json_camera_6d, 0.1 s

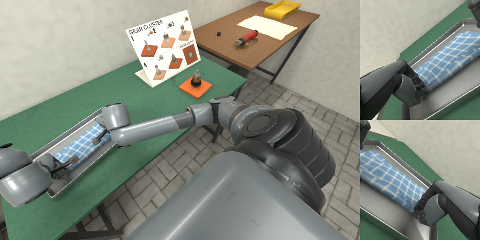R -299 47 622, -6 55 84, -79 -54 29, 0, tips 17 33 121, 23 43 122, 6 45 123, -13 48 121. L -430 185 522, -7 56 83, 79 54 -30, 0, tips 16 -30 122, 23 -44 123, 6 -44 123, -13 -48 121. Base. Camera 1378, 0 -60 -80
{"right": {"position": [-0.299, 0.047, 0.622], "rotation": [-0.615, 0.638, -0.464, -0.786, -0.543, 0.295], "gripper": 0.000, "thumb": [0.017, 0.033, 0.121], "index": [0.023, 0.043, 0.122], "middle": [0.006, 0.045, 0.123], "ring": [-0.013, 0.048, 0.121]}, "left": {"position": [-0.430, 0.185, 0.522], "rotation": [0.615, -0.629, 0.475, 0.785, 0.543, -0.298], "gripper": 0.000, "thumb": [0.016, -0.030, 0.122], "index": [0.023, -0.044, 0.123], "middle": [0.006, -0.044, 0.123], "ring": [-0.013, -0.048, 0.121]}, "base": [0.000, 0.000, 0.000]}

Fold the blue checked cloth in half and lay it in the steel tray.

{"right": {"position": [-0.295, 0.049, 0.619], "rotation": [-0.615, 0.638, -0.463, -0.786, -0.544, 0.295], "gripper": 0.006, "thumb": [0.017, 0.028, 0.122], "index": [0.025, 0.061, 0.125], "middle": [0.006, 0.058, 0.124], "ring": [-0.014, 0.061, 0.122]}, "left": {"position": [-0.426, 0.186, 0.518], "rotation": [0.616, -0.629, 0.475, 0.785, 0.544, -0.297], "gripper": 0.008, "thumb": [0.017, -0.029, 0.122], "index": [0.025, -0.061, 0.125], "middle": [0.006, -0.064, 0.126], "ring": [-0.014, -0.063, 0.122]}, "base": [0.000, 0.000, -0.001]}
